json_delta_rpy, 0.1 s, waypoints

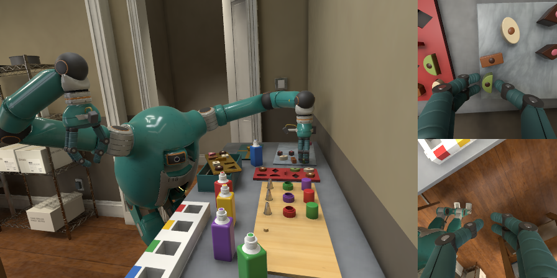R 332 -410 196, 0 0 -100, 11 -99 0, 12, tips 0 -15 145, 12 14 146, -12 14 147. L 552 326 31, 0 -1 -100, -40 92 -1, 24, tips 0 21 146, 12 -20 146, -12 -20 146. Base. Camera 1017 -602 378, -72 65 -23, 68 73 -9

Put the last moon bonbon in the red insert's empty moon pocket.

{"right": {"position": {"x": -0.4, "y": -0.1, "z": -0.4}, "rotation": {"roll": -0.1, "pitch": -0.2, "yaw": 0.0}, "thumb": {"thumb_x": 0.0, "thumb_y": -0.1, "thumb_z": 0.0}, "index": {"index_x": 0.0, "index_y": 0.1, "index_z": 0.0}, "middle": {"middle_x": 0.0, "middle_y": 0.2, "middle_z": 0.1}}, "left": {"position": {"x": 0.3, "y": 0.0, "z": 0.6}, "grip": 0.11, "thumb": {"thumb_x": 0.0, "thumb_y": -5.0, "thumb_z": 0.0}, "index": {"index_x": 0.0, "index_y": 4.0, "index_z": 0.0}, "middle": {"middle_x": 0.0, "middle_y": 5.0, "middle_z": 0.0}}, "base": {"forward": 0.0, "left": 0.4, "turn_left": 0.0}}
